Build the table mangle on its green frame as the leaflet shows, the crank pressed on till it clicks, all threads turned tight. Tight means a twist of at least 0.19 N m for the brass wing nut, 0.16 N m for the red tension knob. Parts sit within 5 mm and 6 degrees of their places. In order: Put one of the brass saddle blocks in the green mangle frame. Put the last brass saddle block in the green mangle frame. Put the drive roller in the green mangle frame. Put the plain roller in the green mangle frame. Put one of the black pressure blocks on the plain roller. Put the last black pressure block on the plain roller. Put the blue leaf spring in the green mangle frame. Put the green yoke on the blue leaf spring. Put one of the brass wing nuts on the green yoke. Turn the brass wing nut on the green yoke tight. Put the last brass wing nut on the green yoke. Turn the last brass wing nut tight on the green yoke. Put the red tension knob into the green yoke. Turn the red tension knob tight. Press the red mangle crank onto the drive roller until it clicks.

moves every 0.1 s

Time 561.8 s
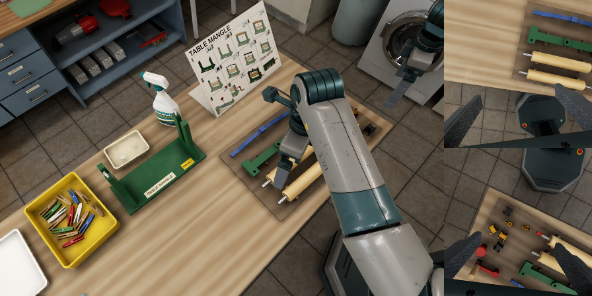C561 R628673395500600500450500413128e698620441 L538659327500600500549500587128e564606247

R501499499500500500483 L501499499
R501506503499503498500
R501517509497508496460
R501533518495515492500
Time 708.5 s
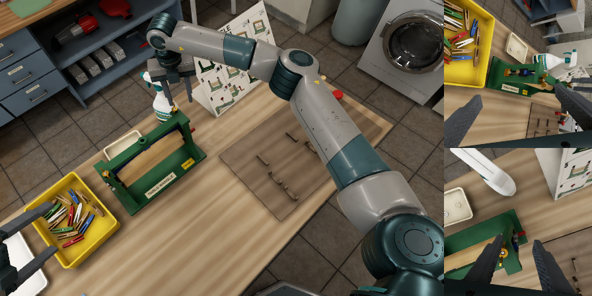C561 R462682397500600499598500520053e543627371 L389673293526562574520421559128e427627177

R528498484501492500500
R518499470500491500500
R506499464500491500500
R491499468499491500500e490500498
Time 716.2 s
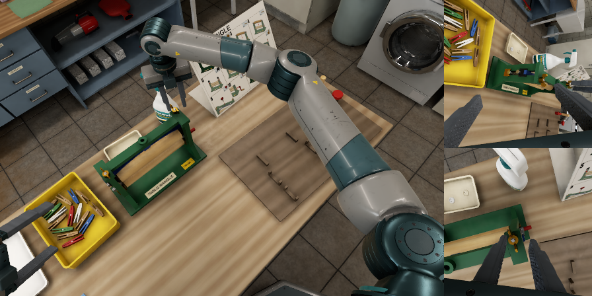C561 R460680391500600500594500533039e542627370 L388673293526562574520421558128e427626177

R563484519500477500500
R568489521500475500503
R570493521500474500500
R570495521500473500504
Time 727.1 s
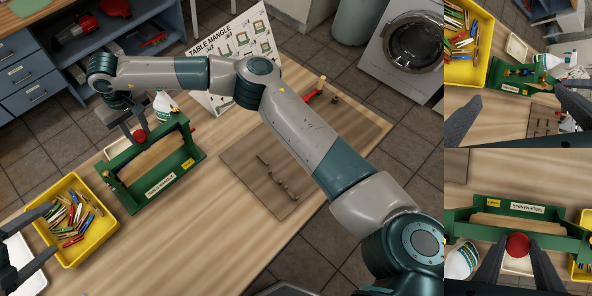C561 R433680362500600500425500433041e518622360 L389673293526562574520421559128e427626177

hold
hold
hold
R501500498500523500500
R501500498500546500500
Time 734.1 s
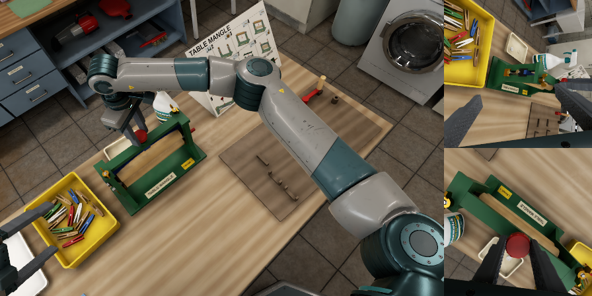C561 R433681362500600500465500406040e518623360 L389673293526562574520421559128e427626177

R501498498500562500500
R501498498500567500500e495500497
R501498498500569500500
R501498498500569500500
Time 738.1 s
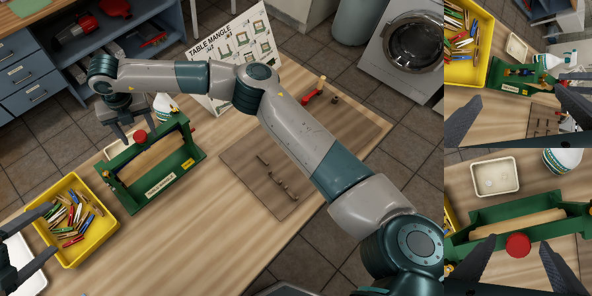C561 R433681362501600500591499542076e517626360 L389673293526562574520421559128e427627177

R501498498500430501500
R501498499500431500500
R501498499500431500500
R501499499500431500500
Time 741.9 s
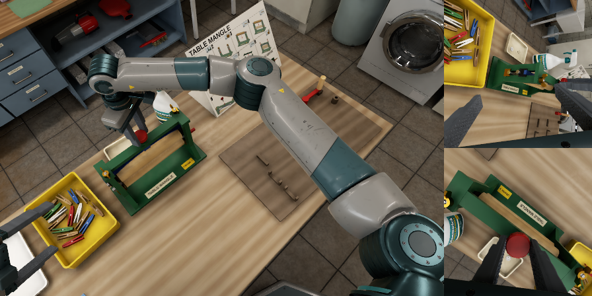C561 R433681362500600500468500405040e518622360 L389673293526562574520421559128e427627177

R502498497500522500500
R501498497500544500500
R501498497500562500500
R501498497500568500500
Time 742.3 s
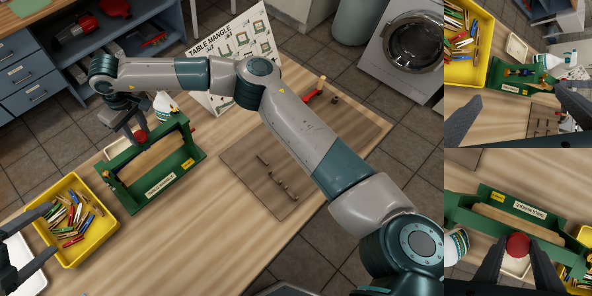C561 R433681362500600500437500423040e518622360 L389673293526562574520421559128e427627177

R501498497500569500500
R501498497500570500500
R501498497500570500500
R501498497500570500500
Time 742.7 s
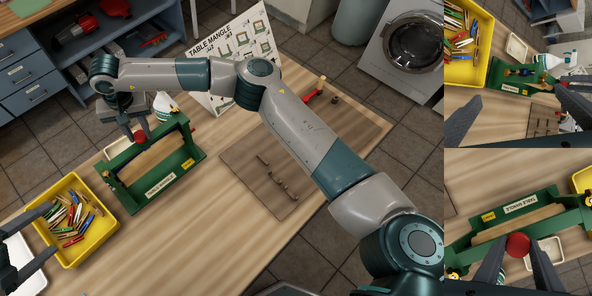C561 R433681362500600500401500489040e518623360 L389673293526562574520421559128e427627177

R501498497500570500500
R501498497500570500500
R501498497500571500500
R501498497500571500500
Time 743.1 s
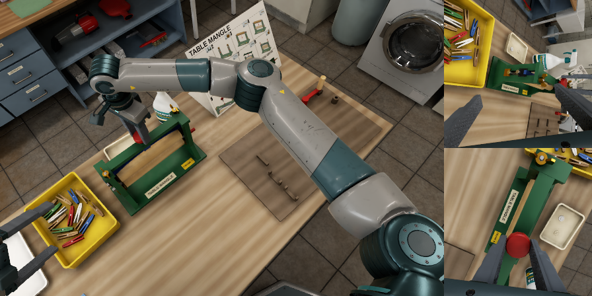C561 R433681362500600500422500562040e518624360 L389673293526562574520421559128e427627177

R501498497500571500500
R501498497500570500500
R500498497500570500500
R500498497500570500500
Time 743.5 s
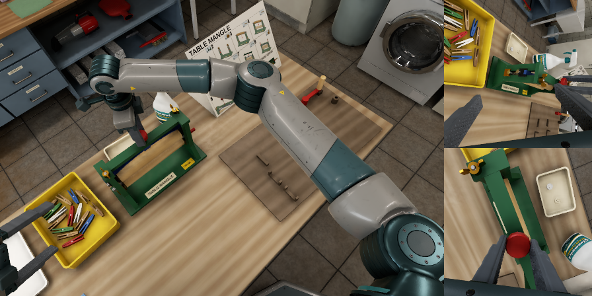C561 R433681362500600500488500599040e518625360 L389673293526562574520421559128e427627177

R500498497500570500500e493500496
R500498498500570500500
R500498498500570500500
R500498498500571500500
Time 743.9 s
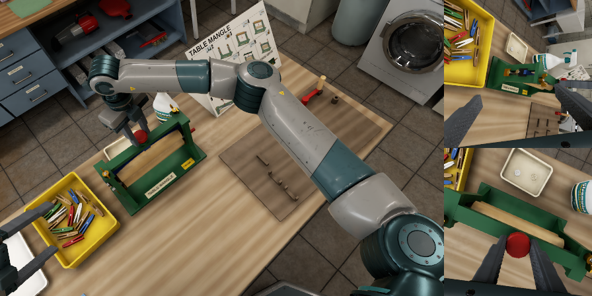C561 R433681362500600500562500579040e518625360 L389673293526562574520421559128e427627177

R500498498500571500500
R501498498500571500500
R501498498500570500500
R501498498500570500500
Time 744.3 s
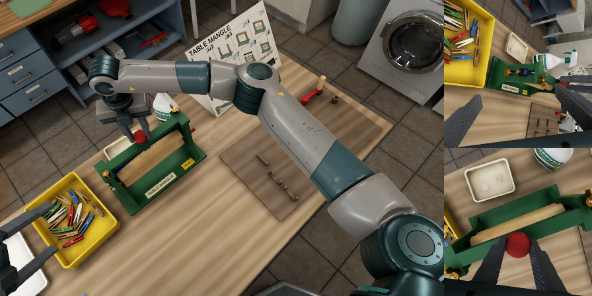C561 R433681362500600500599500511040e518626360 L389673293526562574520421559128e427627177

R501498498500570500500
R501498498500570500500
R501498498500570500500
R501498498500566500536
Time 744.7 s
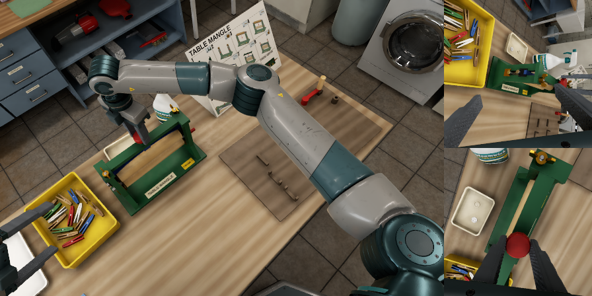C561 R433681362500600500578500438040e517627360 L389673293526562574520421559128e427627177

R501498498500548500500
hold
R501499498500510500500
R501499498500499500500
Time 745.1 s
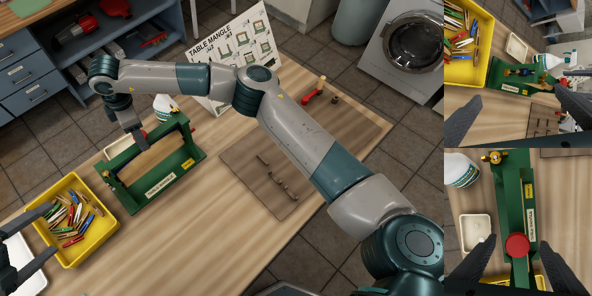C561 R433681362500600500546500411076e517628360 L389673293525562574520421558128e427627177

R501499498500479500500
R501499498500457500500
R501498499500440500500
R501498499500433500500
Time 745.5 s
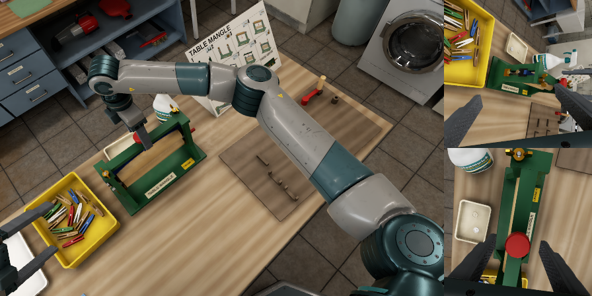C561 R433681362500600500575500433076e517627360 L389673293526562574520421559128e427627177

R501498499500431500500
R501499498500431500500
R501498498500431500500
R501498498500431501500
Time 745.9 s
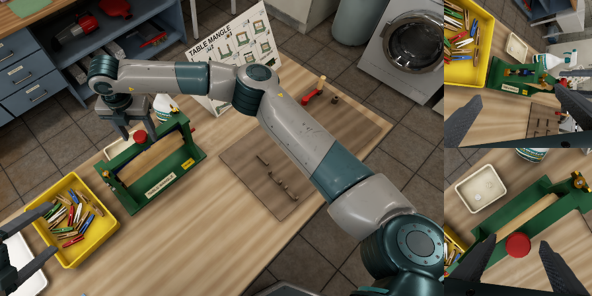C561 R433681362501600500600499505076e517626360 L389673293526562574520421559128e427627177

R501498498500430501500
R501498499500430501500
R501499499500430500500
R501499499500431500500
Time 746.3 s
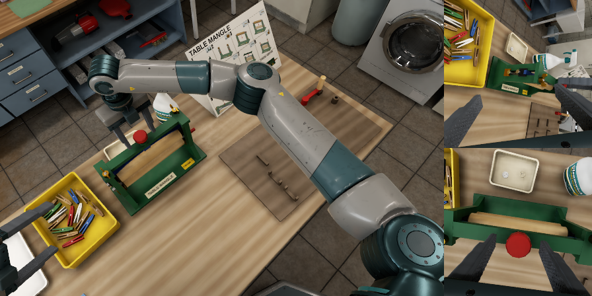C561 R433681362500600500567500574076e518626360 L389673293526562574520421559128e427627177

R501499498500431500500e497495498
R501499498500431500500
R501498498500430500500
R501498498500430500500
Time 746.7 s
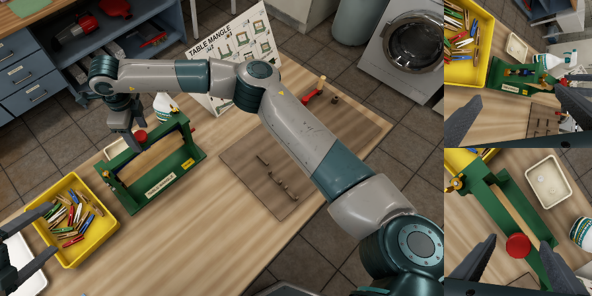C561 R433681362500600500496500600076e518624360 L389673293526562574520421559128e427627177

R501498499500430500500
R501499499500431500500
R501499499500431500500
R501499498500431500500
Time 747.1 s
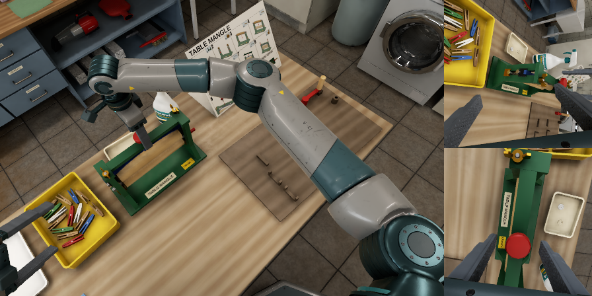C561 R433681362500600500427500568076e518624360 L389673293526562574520421559128e427627177

R501498498500430500500
R501498498500430500500
R501498499500431500500
R501498499500431500500
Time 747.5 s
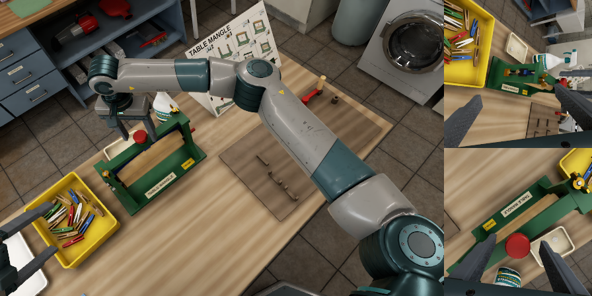C561 R433681362500600500400500496076e518623360 L389673293526562574520421559128e427627177

R501498499500431500500
R501499498500430500500
R501499498500430500500
R501499498500434500500
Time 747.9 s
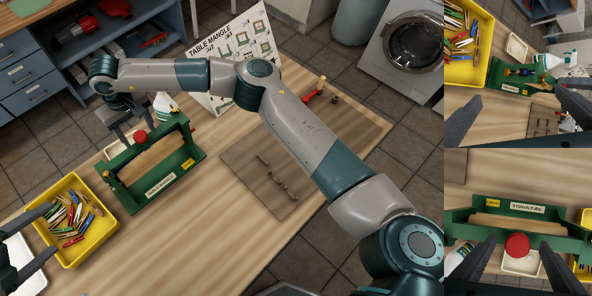C561 R433681362500600500432500427076e518623360 L389673293526562574520421559128e427627177

R501498498500452500500
hold
hold
R501499498500498500460
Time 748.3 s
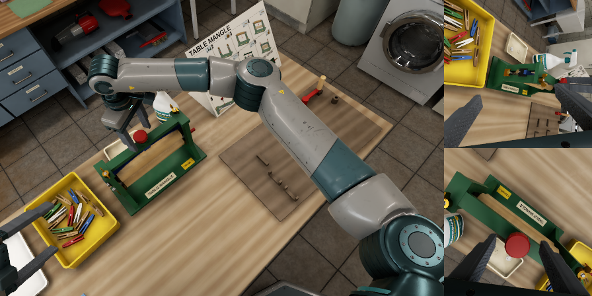C561 R433681362500600500468500405076e518623360 L389673293526562574520421559128e427627177

R501499498500500500460
R501499499500500500460
R501499497500500500490
R501499498500500500490
R501499498500500500490
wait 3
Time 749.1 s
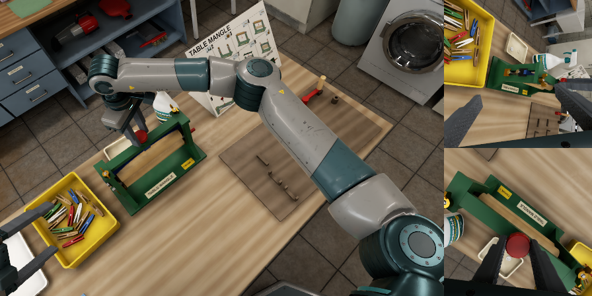C561 R433681362500600500468500405041e518623360 L389673293526562574520421559128e427627177

hold
R501499498500521500500
R501499498500543500500
R501499498500561500500
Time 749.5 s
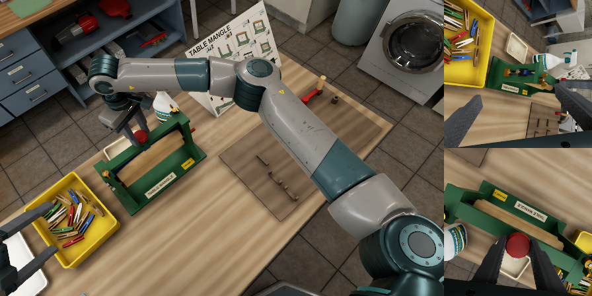C561 R433681362500600500444500417041e518623360 L389673293526562574520421559128e427627177

R501499497500568500500
R501499497500569500500
R501499497500570500500e496498498
R501499497500569500500
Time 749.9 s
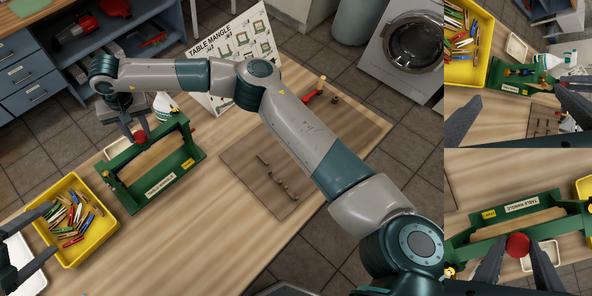C561 R433681362500600500402500480041e518623360 L389673293526562574520421559128e427627177

R501499498500570500500
R501499498500570500500
R501499498500570500500
R501499498500569500500
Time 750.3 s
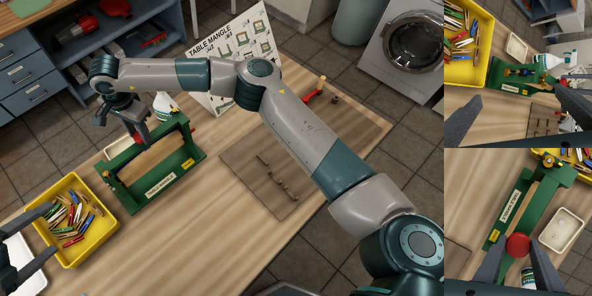C561 R433681362500600500417500555041e518623360 L389673293526562574520421559128e427627177

R501499498500569500500
R501499497500570500500
R501499497500570500500
R501499497500570500500
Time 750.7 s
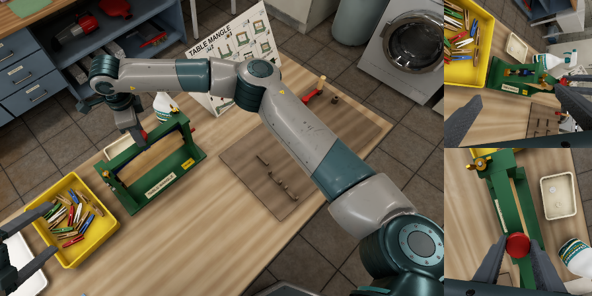C561 R433681362500600500480500598041e518624360 L389673293526562574520421559128e427627177

R501499498500569500500
R501499498500569500500
R501499498500570500500
R501499498500570500500
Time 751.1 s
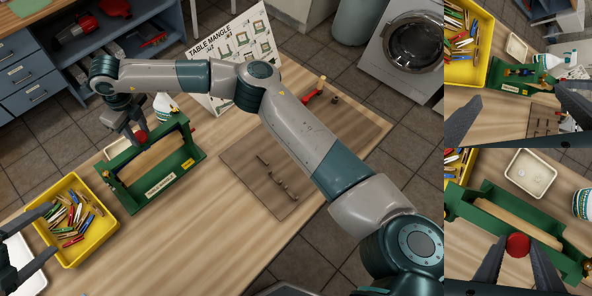C561 R433681362500600500554500584041e518625360 L389673293526562574520421559128e427627177

R501499498500570500500
R501499498500570500500
R501499498500570500500
R501499498500570500500
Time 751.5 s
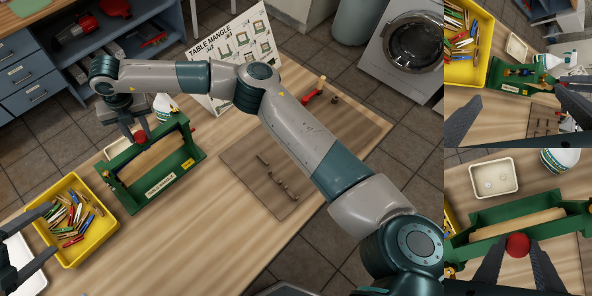C561 R433681362500600500598500521041e518626360 L389673293526562574520421559128e427627177

R501499498500569500500
R501499498500569500500
R501499498500569500500
R501499498500570500500
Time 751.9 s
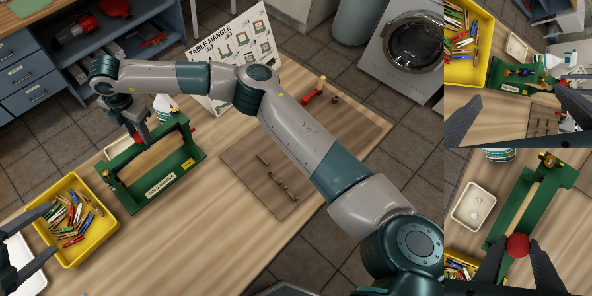C561 R433681362500600500584500446041e517627360 L389673293526562574520421559128e427627177

R501499498500566500500
R501499498500548500500
R501499498500527500500
hold
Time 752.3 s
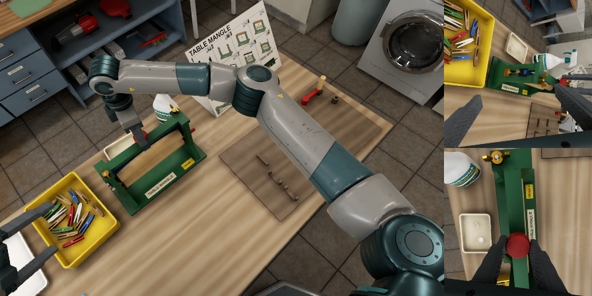C561 R433681362500600500547500412041e517628360 L389673293526562574520421559128e427627177

hold
hold
hold
R501499498500500500536
hold
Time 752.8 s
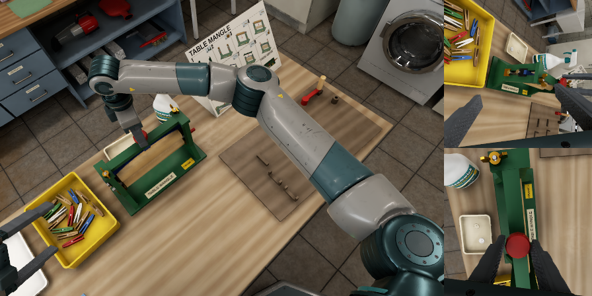C561 R433682362500600500546500411061e517628360 L389673293526562574520421559128e427627177

hold
R501498498
R501498498500488500500
R501498498500468500500
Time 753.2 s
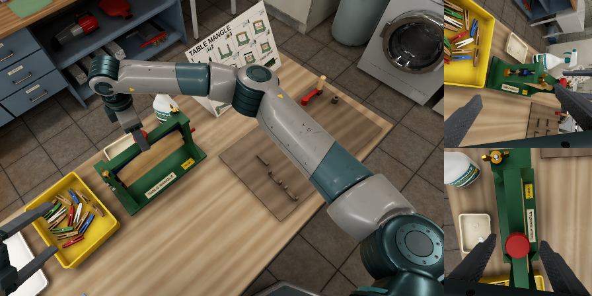C561 R433682362501600500551500414077e517628360 L389673293526562574520421559128e427627177

R501498498500448500500
R501498498500436500500
R501498499500432500500
R501498499500431501500
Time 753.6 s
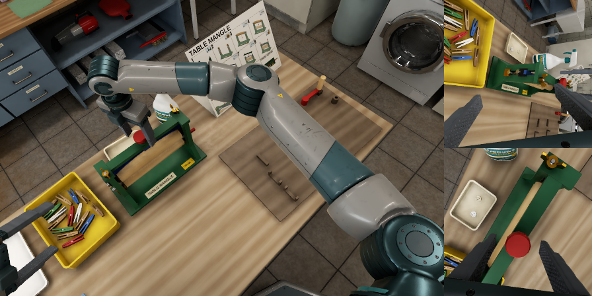C561 R433681362501600500594499466077e517627360 L389673293526562574520421559128e427627177

R501498499500431501500
R501499498500430501500
R501499498500430500500
R501499498500430500500
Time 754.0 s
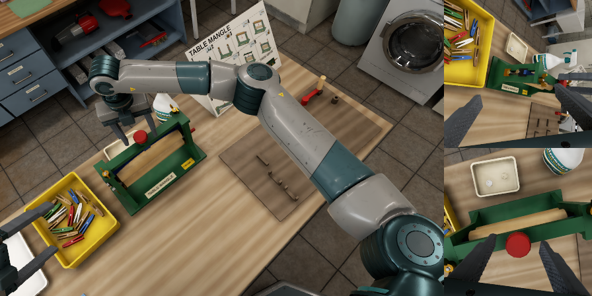C561 R433681362500600500590500543077e518626360 L389673293526562574520421559128e427627177

R501498498500431500500
R501499499500431500500e497494498
R501499499500431500500
R501498499500431500500
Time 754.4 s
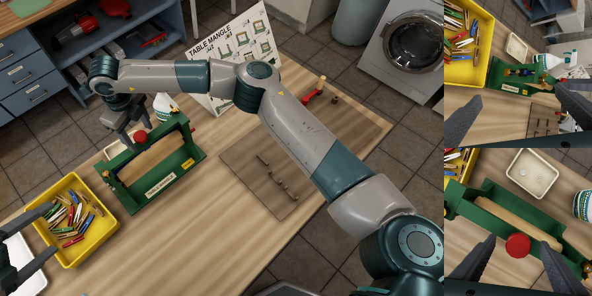C561 R433682362501600500534500594077e518625360 L389673293526562574520421559128e427627177

R501498498500431500500
R501498498500430500500
R501499498500430500500
R501499499500430500500
